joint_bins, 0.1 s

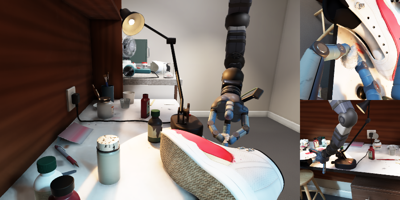R joints -68 -40 87 3 9 93, 88 169 812, 36 75 -56, 90 -44 0, 2, tips 0 -10 144, 97 0 142, 0 8 143, -102 0 139. Torso joints 594. Base. Camera 317 624 1033, -6 -97 -24, -100 5 2

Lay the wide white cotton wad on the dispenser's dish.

128 128 128 128 128 128 0 128 128 128 124 128 130 128 128 128 130 128 129 128 128 128 128
